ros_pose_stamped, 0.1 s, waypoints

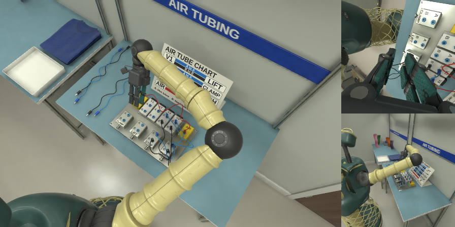R 592 -294 292, -53 18 -83, 65 -55 -53, 23. Base. Camera 90 -446 1191, 43 0 -90, -1 -100 0
pose: {position: {x: 0.5916, y: -0.2940, z: 0.2919}, orientation: {x: -0.856, y: -0.428, z: 0.204, w: 0.207}}
gripper: {position: 0.0227}
base: {forward: 0.0000, left: 0.0000, turn_left: 0.000}

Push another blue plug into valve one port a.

pose: {position: {x: 0.6223, y: -0.2064, z: 0.2796}, orientation: {x: -0.725, y: -0.635, z: 0.110, w: 0.243}}
base: {forward: 0.0001, left: 0.0000, turn_left: 0.000}
